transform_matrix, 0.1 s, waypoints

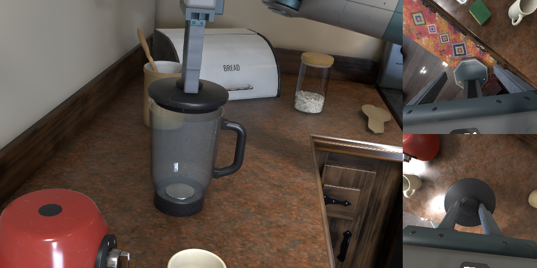R 475 -578 259, 0 0 -100, -50 -87 0, 50. L 441 -46 280, 0 0 -100, 0 -100 0, 128. Camera 949 68 510, -57 -72 -40, -80 59 9
right matrix: 0.869 -0.496 -0.001 0.475 -0.496 -0.869 -0.004 -0.578 0.001 0.004 -1.000 0.259; gripper: 0.050
left matrix: 1.000 0.002 -0.002 0.441 0.002 -1.000 0.002 -0.046 -0.002 -0.002 -1.000 0.280; gripper: 0.128

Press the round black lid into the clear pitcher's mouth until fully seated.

right matrix: 0.869 -0.495 -0.003 0.475 -0.495 -0.869 -0.003 -0.578 -0.001 0.004 -1.000 0.258; gripper: 0.040
left matrix: 1.000 0.001 -0.001 0.440 0.001 -1.000 0.000 -0.046 -0.001 0.000 -1.000 0.280
